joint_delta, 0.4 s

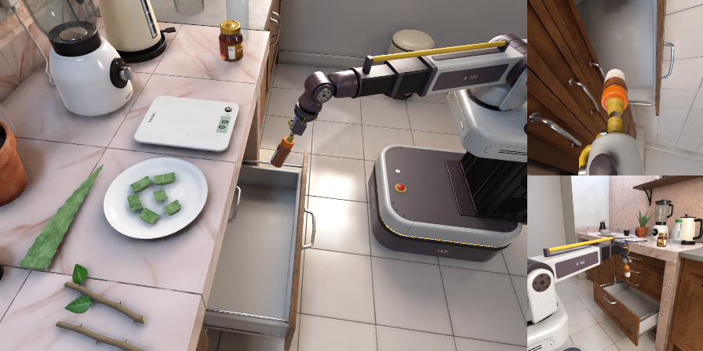R joints -23 91 78 88 0 -69 -66, 708 285 692, 34 16 -93, -94 3 -34, 0. Torso joints 357. Camera 694 1049 1424, 8 -64 -77, -99 -14 2

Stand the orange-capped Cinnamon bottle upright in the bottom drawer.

R503411508508498573497500
